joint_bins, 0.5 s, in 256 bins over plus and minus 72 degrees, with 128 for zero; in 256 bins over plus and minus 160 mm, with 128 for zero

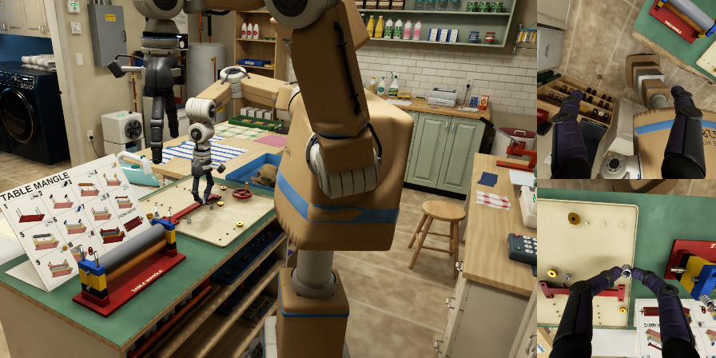R joints 101 44 -114 114 -72 0 98, 347 -304 158, 0 -1 -100, 50 87 -1, 11, tips 0 -14 145, 0 13 146. L joints 165 10 -142 91 -69 72 -122, 341 231 520, 0 0 -100, 0 -100 0, 126, tips 0 75 146, 0 -74 147. Torso joints 685. Base. Camera 193 896 725, -5 -92 -38, -100 4 4

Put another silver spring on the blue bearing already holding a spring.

135 91 130 90 128 150 128 0 128 128 128 128 128 128 128 128 128 128 128 128 128 255 128 128 128 128 128 128 127 128 128 128
